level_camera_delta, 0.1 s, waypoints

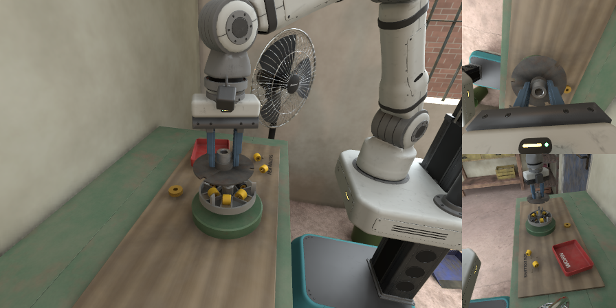R -6 230 381, 0 100 0, -99 0 -11, 34. Camera 413, 2 50 87, 100 -3 0

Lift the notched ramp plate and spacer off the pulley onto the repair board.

R484533442499517500466
